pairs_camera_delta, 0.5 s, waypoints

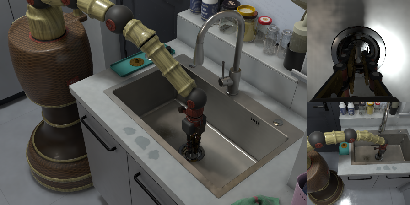R 162 194 1594, 1 75 66, -79 41 -45, 12. Base. Camera 1793, -2 -76 -65

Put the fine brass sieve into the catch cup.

position x=-2 y=-12 z=-9 grip=+11 | base forward=+0 left=+0 turn_left=+0.0
